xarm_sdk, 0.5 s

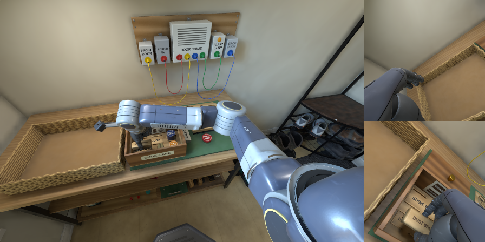R 490 44 107, -23 1 -97, 97 -8 -23, 15, tips 15 26 124, 15 67 125, 7 45 63, -10 43 56, -22 41 51. L 470 389 374, 0 0 -100, -100 0 0, 96, tips 15 12 123, 21 -106 124, 4 -106 125, -13 -107 122, -28 -104 102. Base. Head -17 46. Camera 111 -21 607, 66 -20 -72, -29 -96 0
right.set_servo_cartesian([490.3, 44.3, 106.5, -166.7, 0.5, 85.5])
right.set_gripper_position(135)
right.move_thumb(14.7, 25.8, 123.9)
right.move_index(14.8, 67.1, 125.1)
right.move_middle(6.8, 45.1, 62.6)
right.move_ring(-10.0, 43.2, 55.7)
right.move_little(-21.8, 41.4, 50.8)
left.set_servo_cartesian([470.0, 388.9, 374.1, 179.9, -0.1, -90.0])
left.set_gripper_position(850)
left.move_thumb(15.1, 12.0, 123.1)
left.move_index(21.1, -105.7, 124.2)
left.move_middle(4.0, -106.2, 125.3)
left.move_ring(-12.5, -106.9, 121.5)
left.move_little(-28.1, -104.4, 102.2)
base.move(0.0, 0.0, 0.0)
head.move(-16.9, 46.0)

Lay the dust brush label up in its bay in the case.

right.set_servo_cartesian([490.6, 43.3, 70.6, -167.2, 0.2, 85.5])
right.set_gripper_position(5)
right.move_thumb(15.3, 36.5, 121.3)
right.move_index(16.4, 56.2, 122.2)
right.move_middle(6.8, 44.7, 63.0)
right.move_ring(-10.3, 42.6, 55.8)
right.move_little(-21.4, 41.4, 50.7)
left.set_servo_cartesian([469.9, 388.2, 374.2, 179.9, 0.0, -90.0])
